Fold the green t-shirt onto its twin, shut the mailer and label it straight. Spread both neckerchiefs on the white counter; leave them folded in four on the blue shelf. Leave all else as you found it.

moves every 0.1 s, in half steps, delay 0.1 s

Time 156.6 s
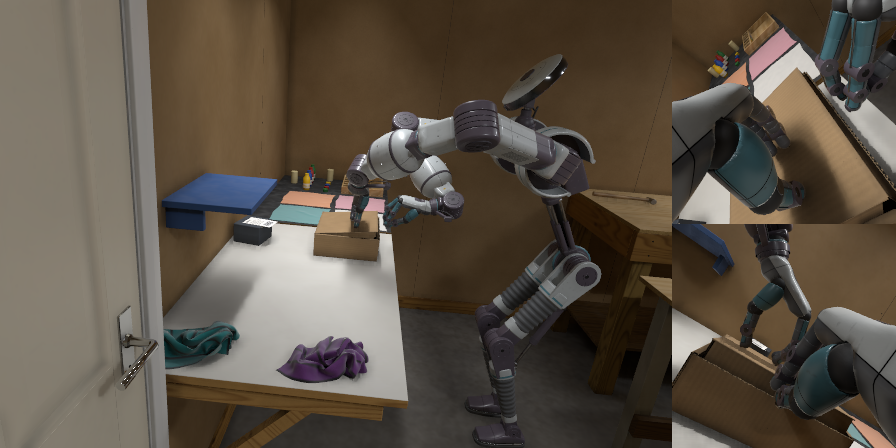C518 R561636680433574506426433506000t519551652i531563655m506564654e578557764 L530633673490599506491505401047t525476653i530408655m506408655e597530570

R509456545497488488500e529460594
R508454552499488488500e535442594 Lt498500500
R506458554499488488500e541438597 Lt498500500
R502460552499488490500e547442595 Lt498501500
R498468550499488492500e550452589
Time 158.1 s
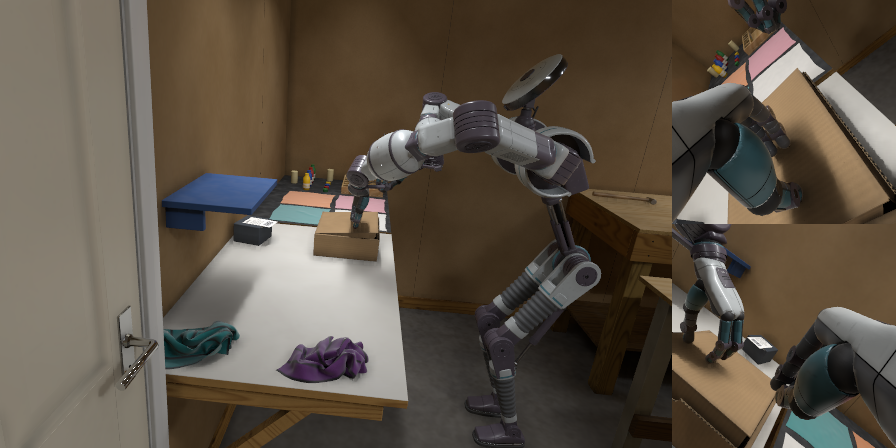C518 R556612718451586488416449479000t519551652i531563655m506563655e622536835 L530634673490599506492505401048t522476653i530407655m506408655e597530570

R484496527498494498500
R489494519500496498500
R495496508
hold
hold
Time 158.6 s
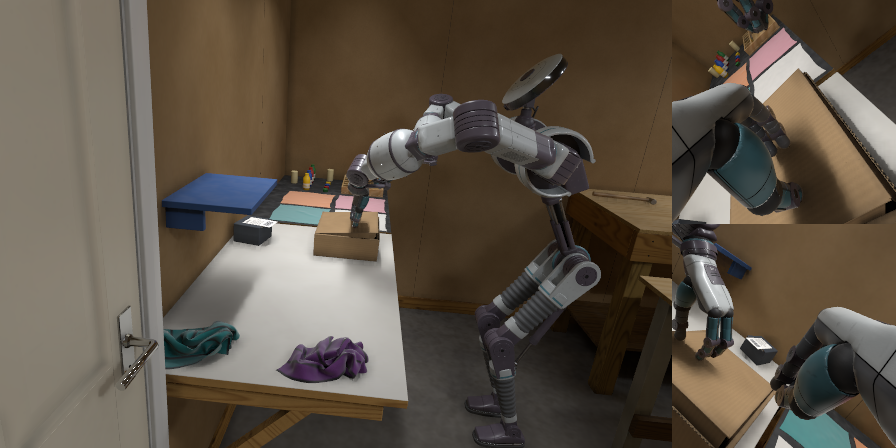C518 R553610723453587486416451476000t519551652i531563655m506563655e632538842 L530633673490599506492506401048t522476653i530407655m506408655e597530570

Ri500499500
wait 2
L500502500
L500506500500500498500
L502508500
L500508500498500498500
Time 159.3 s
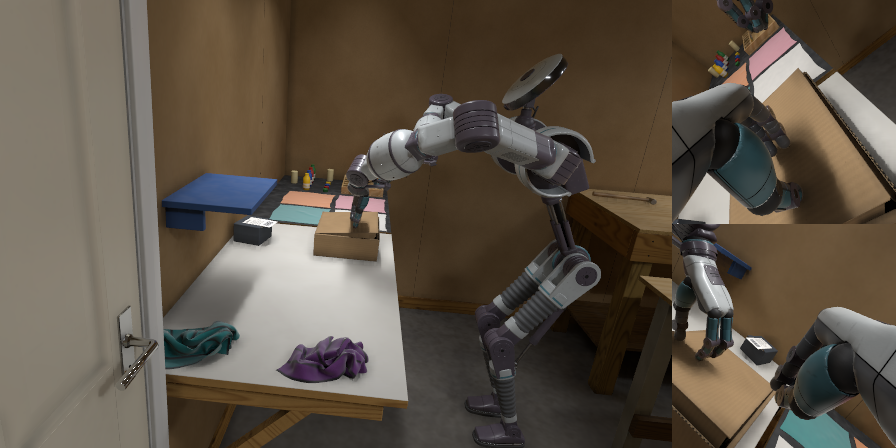C518 R553610723453587486416451476000t519550652i531562655m506563655e632538842 L530634673490599506492506401048t522476653i530407655m506408655e597530570

Rt501501500 L500510500
L500512500498498498500
L502512498
Rt501501499 L500508498500500498500
L502508500500500498500
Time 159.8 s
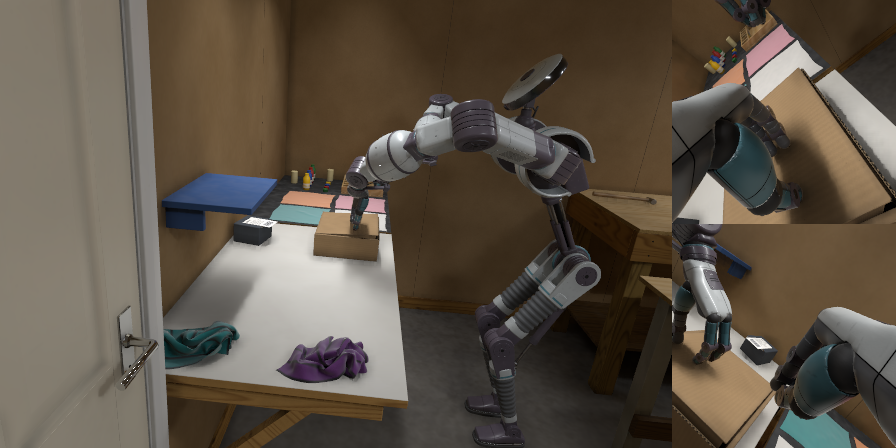C518 R553610723453587486416451476000t519550652i531562655m506563655e632538842 L530636673492600504492504400048t521476653i530407655m506408655e596530571

L500510500
Rt501502500 L500510500
L500510500498500498500
L502510500
Rt501502499 L502510500t500501500
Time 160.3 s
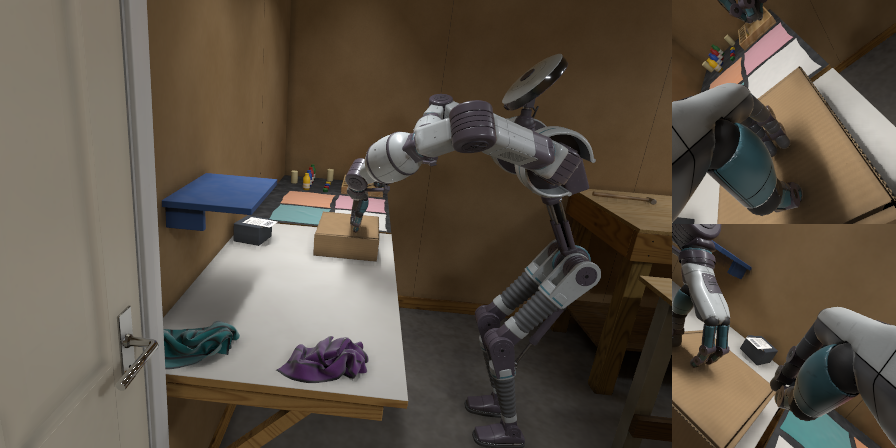C518 R553610723453587486416451476000t519550652i531562655m506563655e632538842 L531638673493600504492503400047t521476653i530407655m506408655e595531572

L502510500500500498500
L500510500
L500512500500500498500
L502514500500500498500
hold
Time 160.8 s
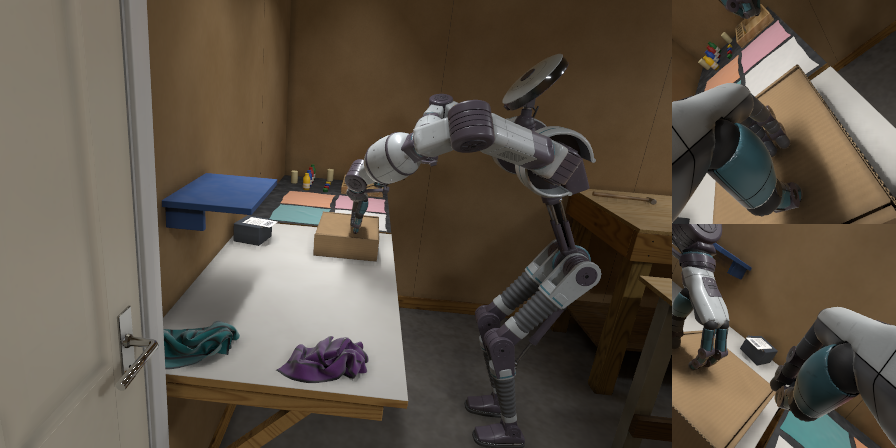C518 R554610723453587486416451476000t519550652i531562655m506563655e632538842 L531639673494600502492502400048t521476653i530407655m506408655e594531574

L500514500t501501501
L500514498
L498502498500500500500t502500501
L498502498502500500500
hold
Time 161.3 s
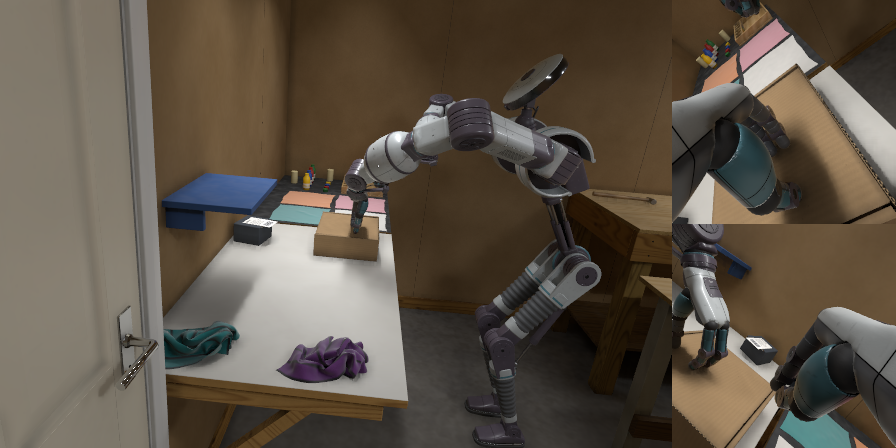C518 R554610723453587486416451476000t519550652i531562655m506563655e632538842 L531639673495600501492500400047t521476653i530407654m506408655e594529575

Lt501501500
Lt500501500
hold
L500500500
L502490498
Ri501500500 L502478494502500500500
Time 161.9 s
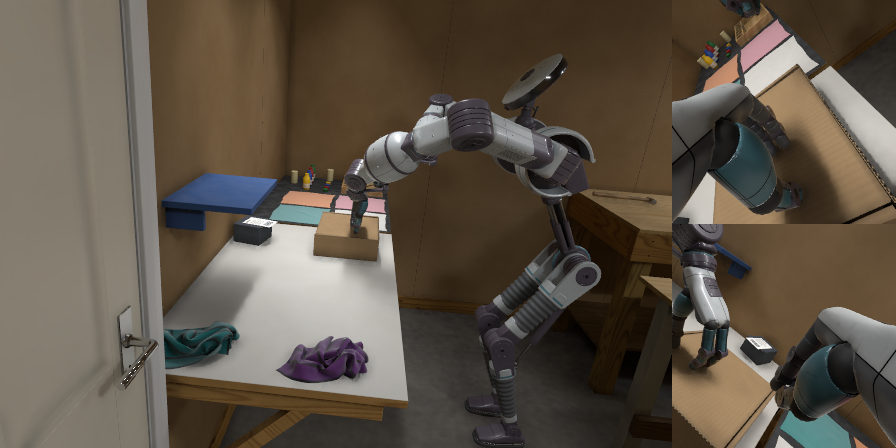C518 R553610723453587486416451476000t519550652i531562655m506563655e632538842 L531639673495600502492501400048t522476654i530407654m506408655e594530574

L501462490
L501452486502498498500t499500500
L501446480502492498500
L500446472500486498500
L502448466500482498500e536466473
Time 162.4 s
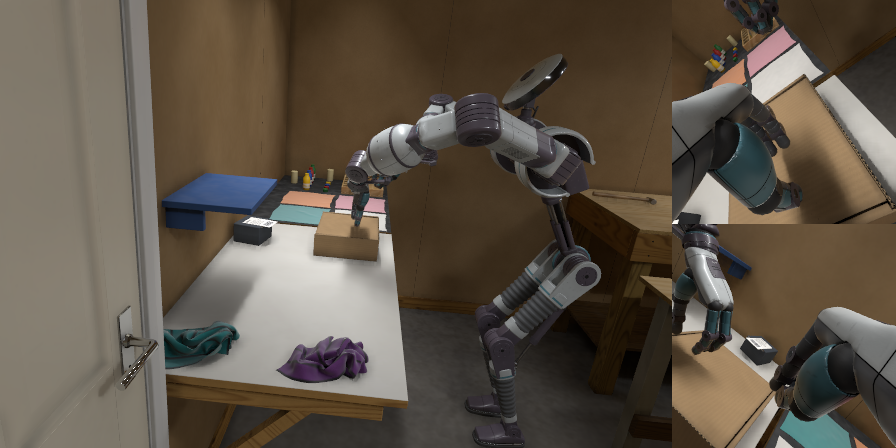C518 R553610723453587486416451476000t519550652i532562655m506563655e632538842 L531629670495600503495503400048t521477654i530407654m506408655e598525571

L503450462500480496500e538466473
L503454456500480496500e540470471
L500452450500480498500
L502458444500480496500
L502460438500480496500
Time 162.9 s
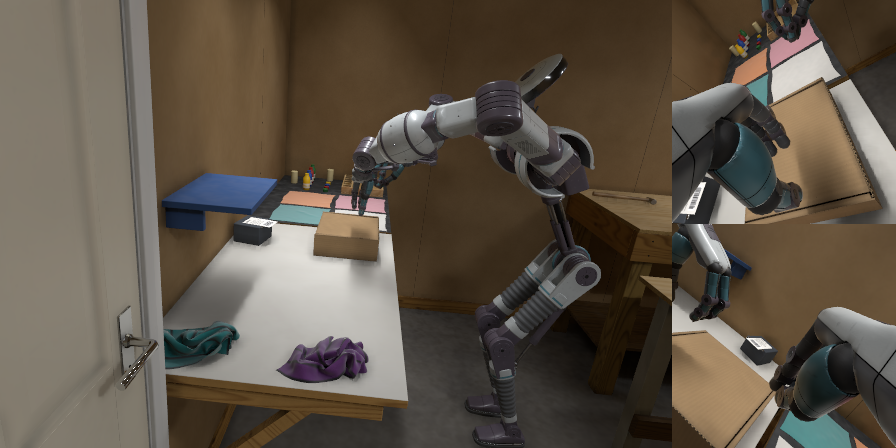C518 R553610723453587486416451476000t519550652i532562655m506563655e632538842 L532616659497600502513503401048t521477654i530407654m506408655e609516563

L503464434498480496500
Ri499500500 L503468430498482498500
L503474432498484498500e546492467
L504482438500486496500
L502488450500488496500
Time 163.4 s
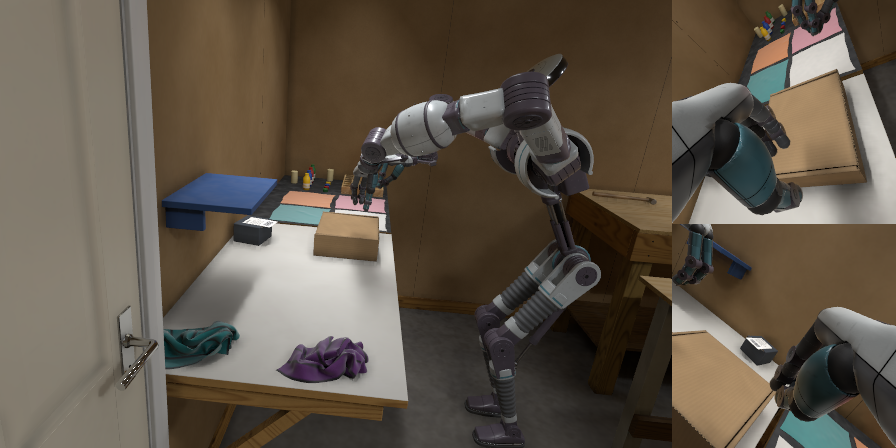C518 R553610723453587486416451476000t519550652i531562655m506563655e632538842 L532607642499600501530502404048t521477654i530407654m506408655e622511554

L499492464498492498500
L499498482498496500500
hold
hold
hold
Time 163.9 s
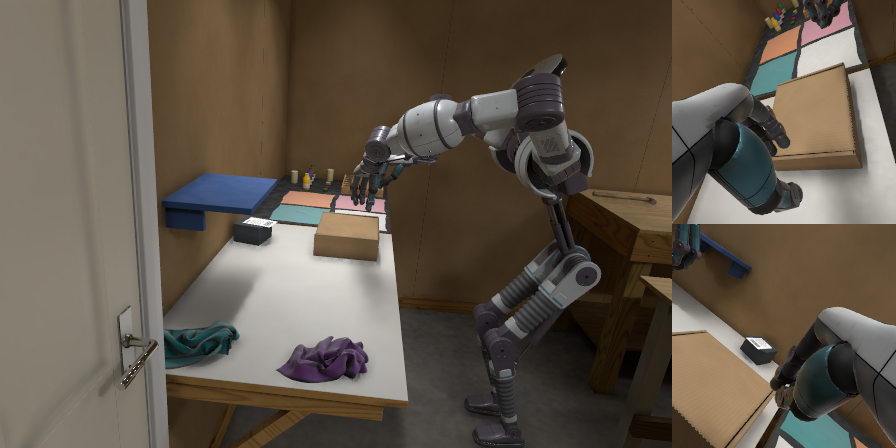C518 R553610723453587486416451476000t519550652i531562655m506563655e632538842 L533605634500600501536501407048t521477654i530407654m506408655e627511551

hold
Rt501502500 B504505500
B511512500
B519520499
B525526499
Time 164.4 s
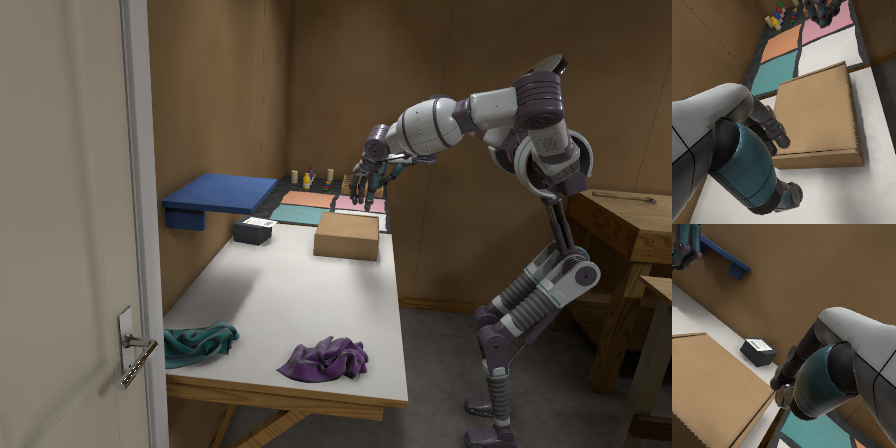C518 R551609721452587486417450476000t519550652i531563655m506563655e630538840 L531604632499600501536501407048t521477654i530407654m506408655e625511549

B529530499
B531533499
B531533499
B529531499
B525526499
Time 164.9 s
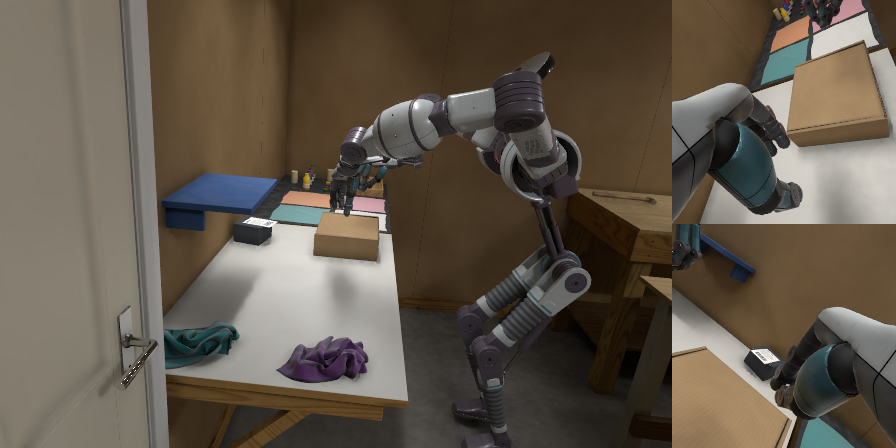C518 R534610705453587486416451476000t519550652i531563655m506563655e614538826 L513605616500600501535501406048t521477654i530407654m506408655e608511535

L502498502 B520520499
B513513500
hold
hold
hold
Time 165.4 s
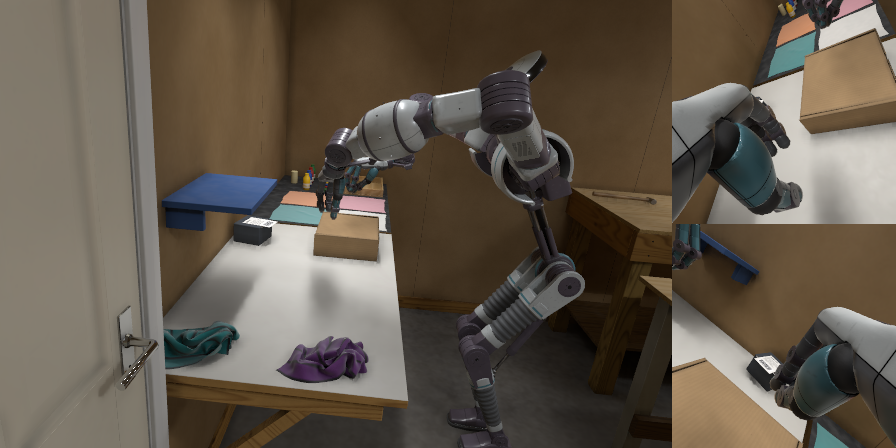C518 R525610698453587486416451476000t519550652i531563655m506563655e605538818 L504606609500600501535501406048t521477654i530407654m506408655e598511526

B501501500
hold
hold
hold
hold
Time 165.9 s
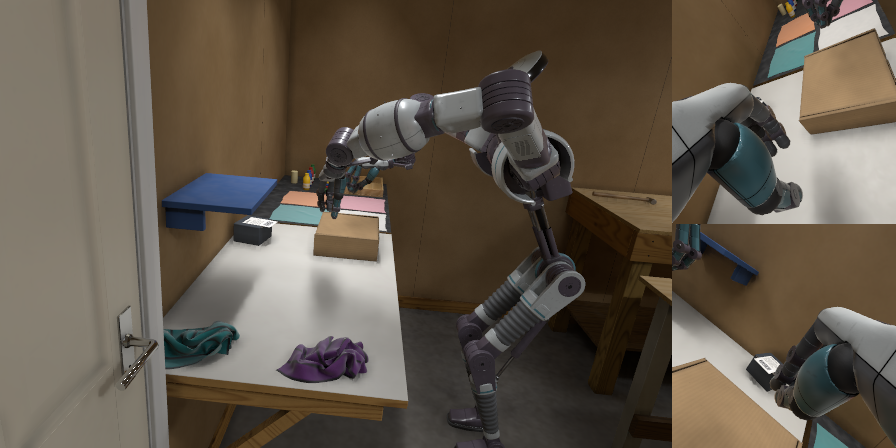C518 R525610698453587486416451476000t519550652i531563655m506563655e605538818 L504606609500600501535501406048t521477654i530407654m506408655e598511526

hold
hold
Rt501502499
hold
Ri500498499
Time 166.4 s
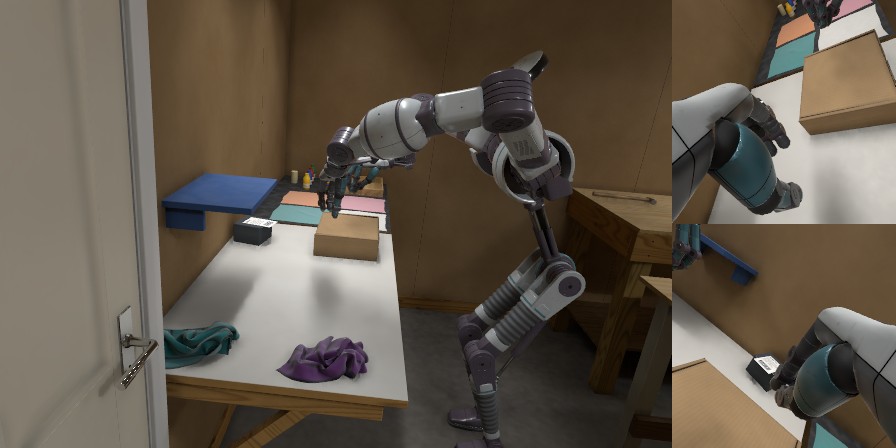C518 R526610699453587486416451477000t519550652i531563655m506563655e605538818 L505605609500600501535501406048t521477654i530407654m506408655e598511526

R498498498502498500500t501501500i500501500m500501500
R494492494506496504500t501494501i501508502m500508501
R487488489511492507500t501485501i501516501m500514501
R479484482517488509500t501481501i500521501m500517500
R472480476521484510500i499515499m500513499
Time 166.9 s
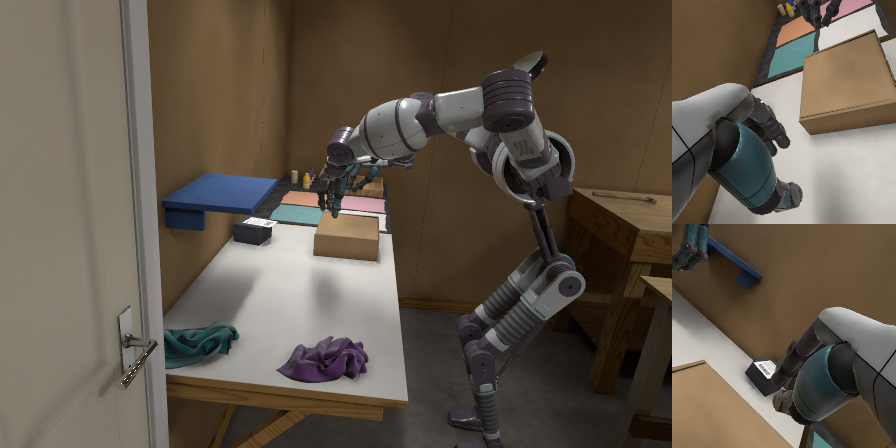C518 R524608697451586489419450470012t520541653i532573656m506574655e603536816 L505605609500600501535501406048t521477654i530407654m506408655e598511526

R470476470525482512500m500509499
R469476466527480514500i499502499e472478472
R469474464527478514500e474482474
R469478466527476514500t501499500i499501499e475474468
R471478464527476514500
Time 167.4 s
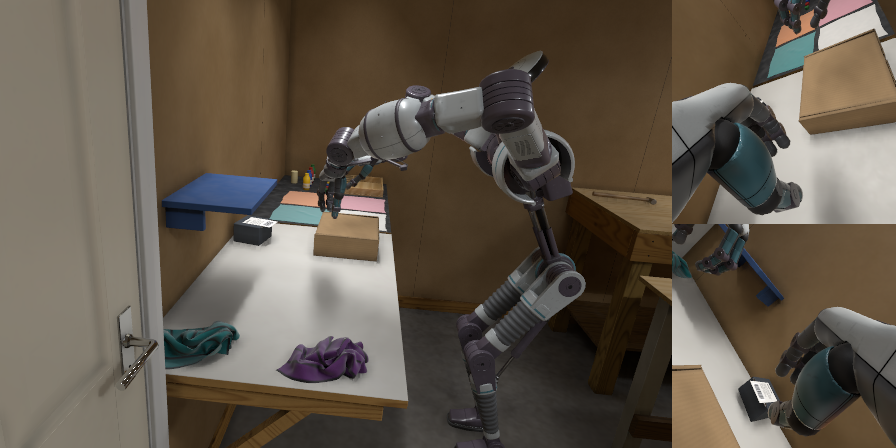C518 R515602689442581499432451445034t520531653i530585655m506585654e596530809 L505605609500600501535501406048t521477654i530407654m506408655e598511526

R473484464527476512500
R475486464529476512500e478484472
R475490466529478510500e478484474
R477496466527476508500e477472460
R475494466527476510500e481460461
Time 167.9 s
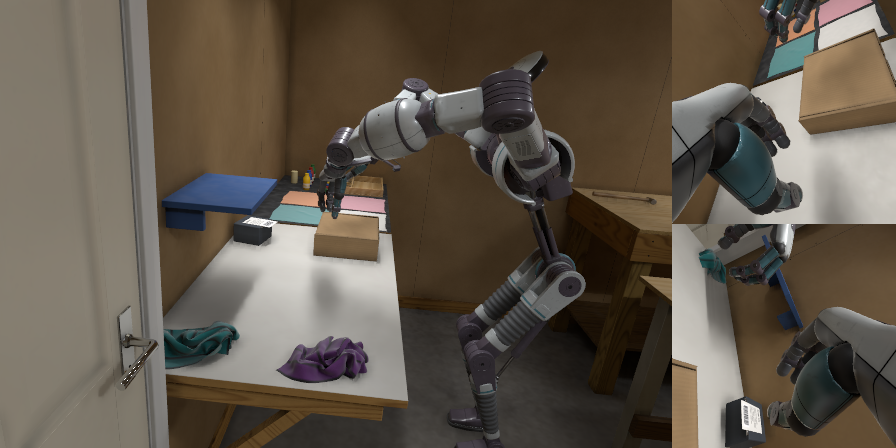C518 R508598680433574506452463421035t521530653i530586654m506585654e590522800 L505605609500600501535501406048t521477654i530407654m506408655e598511526

R477500468529476508500e479478465
R479500467529476508500e479484467
R480506471529476506500e479486467
R480510473529476506500e479484461
R480514475530476504500e481480463
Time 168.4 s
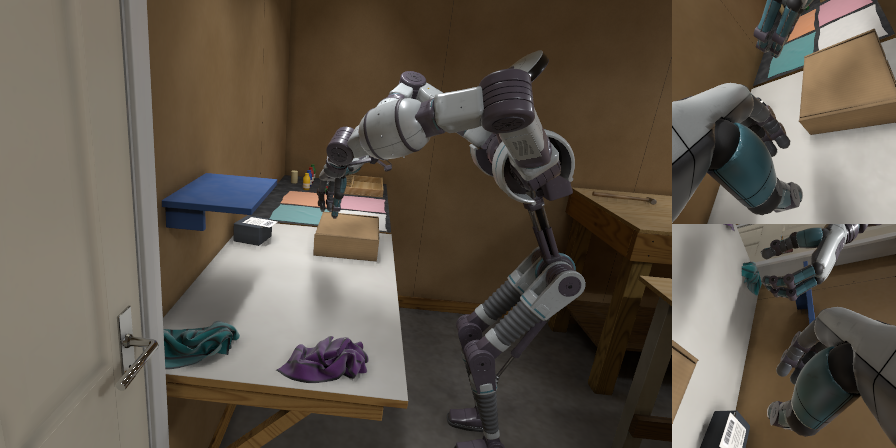C518 R502598672426567509473483405035t521530653i530586654m506585654e584515790 L505605609500600501535501406048t521477654i530407654m506408655e598510526

R480516477530478504500e481476455
R480516477530478504500e480476453
R481520481530478504500e481480455
R481524485530478502500e483480455
R481528487530478502500e482478449
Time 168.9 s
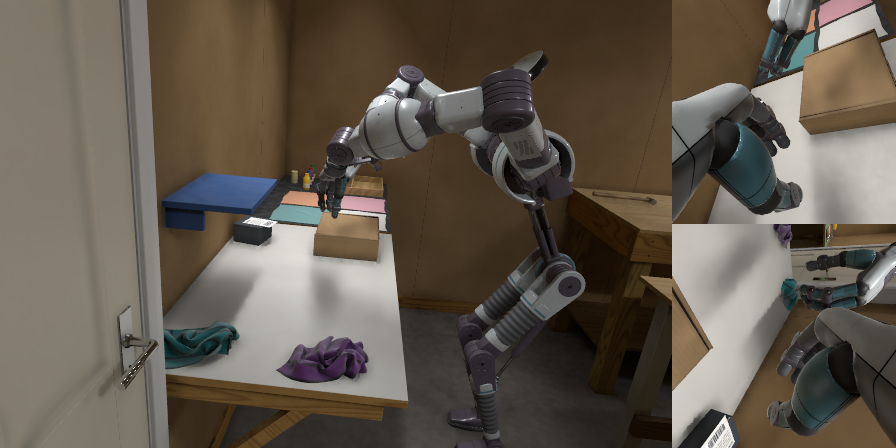C518 R496603667421561511494510401035t521530653i530586654m506585654e579510779 L505605609500600501535501406048t521477654i530407654m506408655e598510526

R481530489532478502500e482478445
R479530494532480502500e484476443
R480532496532480500500e483476439
R478532500534482499500e485476437
R476532502534482499500e485480437
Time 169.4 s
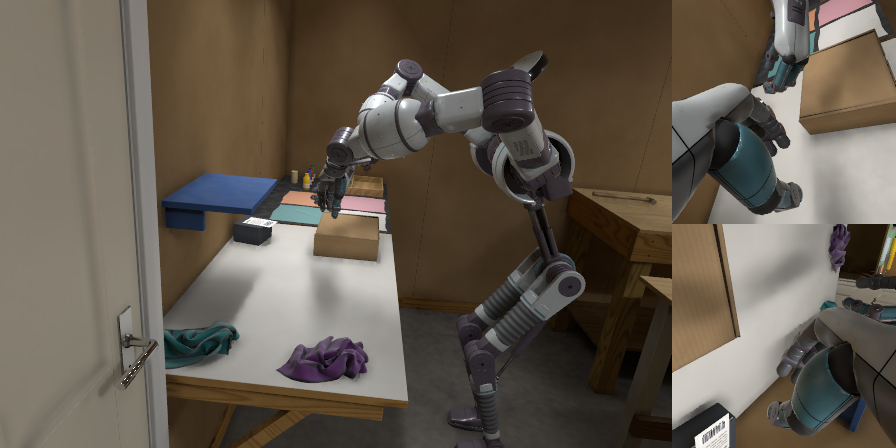C518 R491611665418556512512538408035t521530653i530586654m506585654e574505765 L505605609500600501535501406048t521477654i530407654m506408655e598511526

R476536504534482499500e481492439
R474532506534482499500e480502451
R475534510534484499500e477516464
R473534512536484499500e474532476
R471532514536484499500e471548490
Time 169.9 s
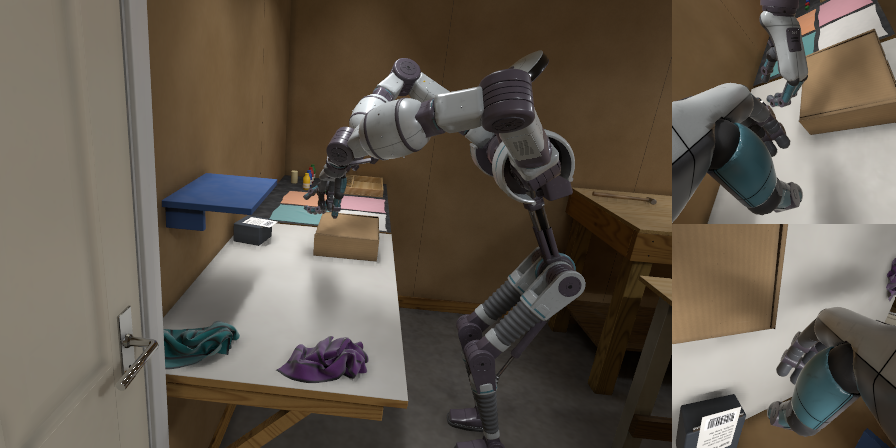C518 R484620667416552516526564428035t521530653i530586654m506585654e569504752 L505605609500600501535501406048t521477654i530407654m506408655e598510526

R469530516536486499500e469556494
R467528519536486501500e471556494
R467526519536486501500e471560492
R465524519536488501500e473560490
R463520521536490501500e477550482
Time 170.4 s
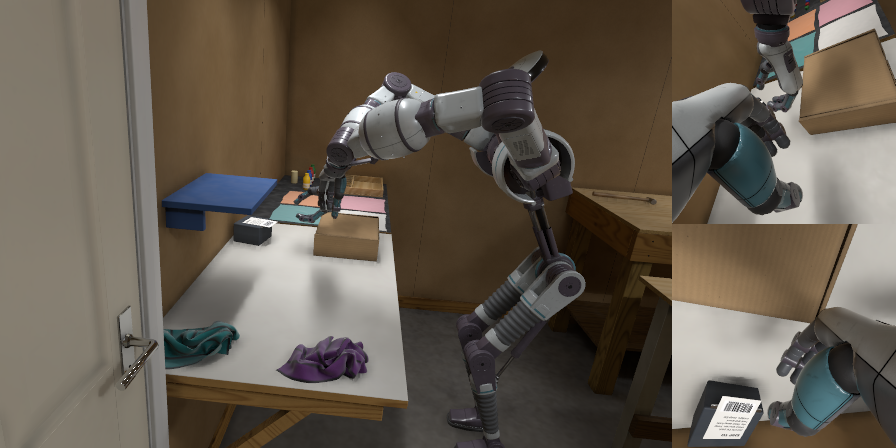C518 R475627672414546520534583456035t521530653i530586654m506585654e562518750 L505605609500600501535501406048t521477654i530407654m506408655e598511526

R463518521536490503500e478544474
R465512519532492504500e482538477
R471508516528494502500e485536481
R477504512520494502500e487532487
R484502507514496503500e491524493
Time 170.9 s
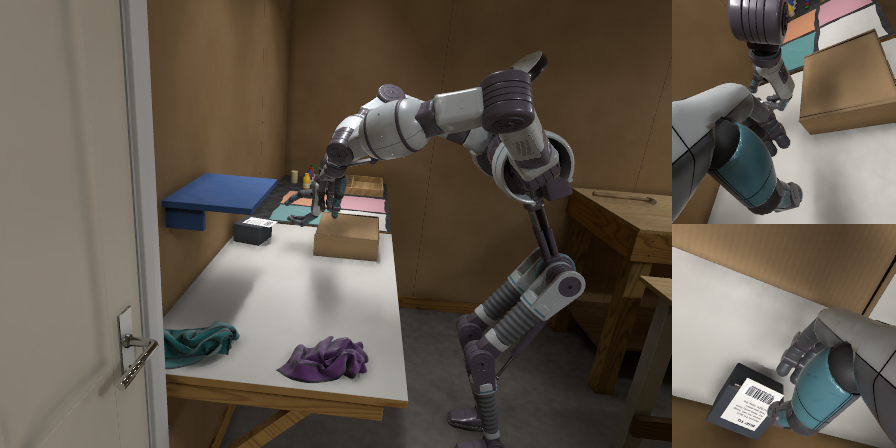C518 R467630677412539525537592485035t521530653i530586654m506585654e557530745 L505605609500600501535501406048t521477654i530407654m506408655e598511526

R492502505
hold
R500498500
hold
hold
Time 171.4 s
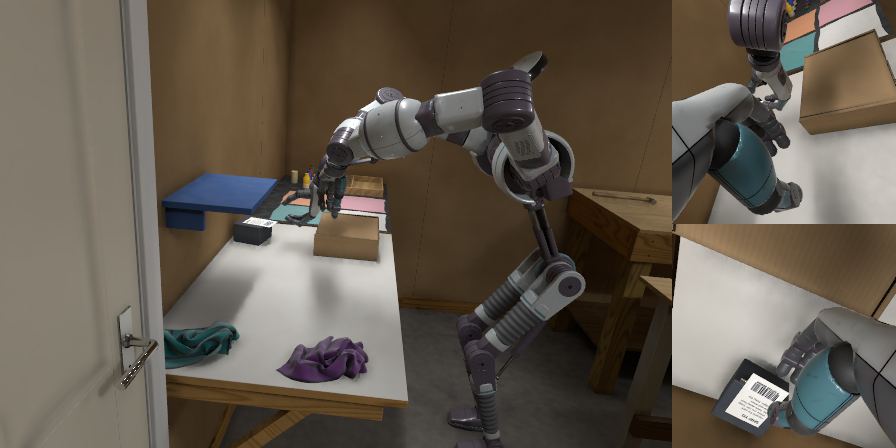C518 R465630677411537526536593489035t521530653i530586654m506585654e556533745 L505605609500600501535501406048t521477654i530407654m506408655e598511526

hold
R500504500
R498508500e496514504
R498512500e497524508
R498512502e497522508
R496512502e496518502
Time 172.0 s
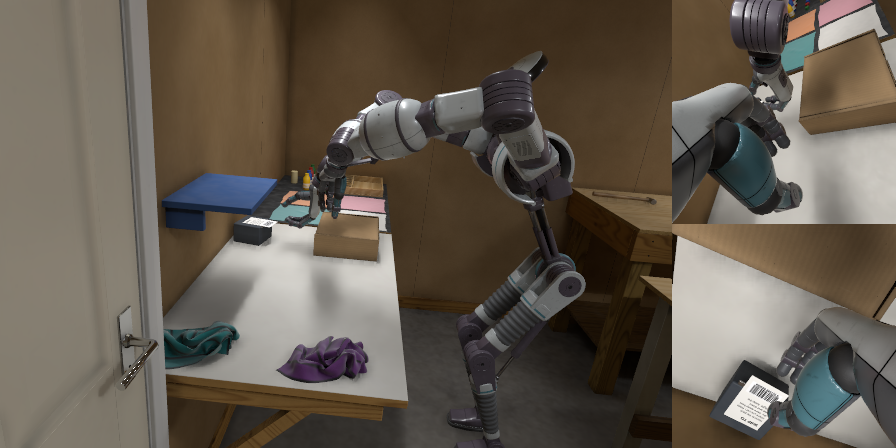C518 R465632677411537526536593489035t521530653i530586654m506585654e555536745 L505605609500600501535501406048t521477654i530407654m506408655e598511526

R498514500e496518500
R498510498e498512502
R498512500502500502500e498514502
R496514502e496522502
R492508501e498520506
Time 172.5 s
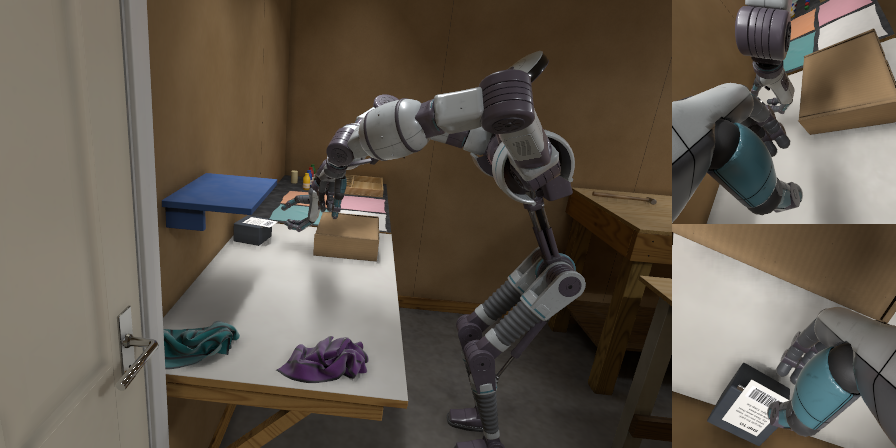C518 R464636678411537526535593490035t521530653i530586654m506585654e554540746 L505605609500600501535501406048t521477654i530407654m506408655e598511526

R494512502e498520506
R496512500e499524508
R496510500e499524508
R496510500
R494510502
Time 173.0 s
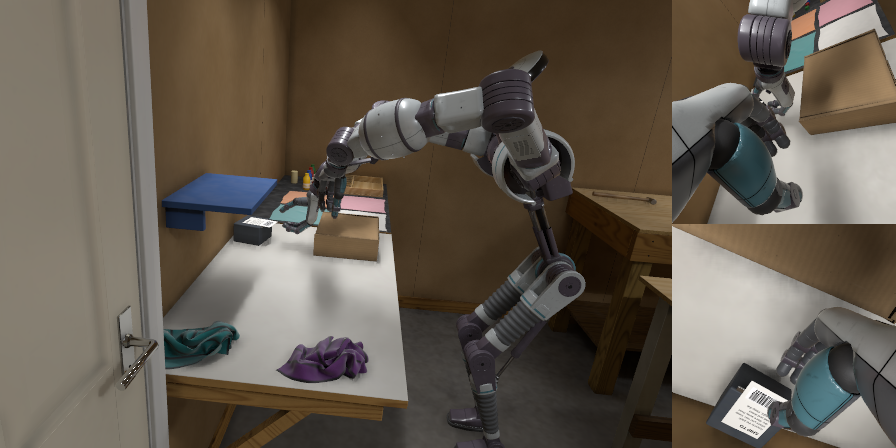C518 R463638678411537526535593490035t521530653i530586654m506585654e554546748 L505605609500600501535501406048t521477654i530407654m506408655e598511526

R494510502
R492508503
R494510500500498502500
R492510501
R492510501500500502500
